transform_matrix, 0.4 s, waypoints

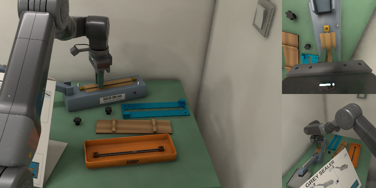R 738 143 75, 0 0 -100, 70 71 0, 15. Base. Camera -238 -389 780, 78 29 -56, 38 -92 5
matrix: -0.713 0.701 0.002 0.738 0.701 0.713 -0.001 0.143 -0.002 0.001 -1.000 0.075; gripper: 0.015
base: 0.000 0.000 0.000

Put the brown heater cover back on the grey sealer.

matrix: -0.713 0.701 0.002 0.738 0.701 0.713 -0.001 0.143 -0.003 0.001 -1.000 0.072; gripper: 0.030
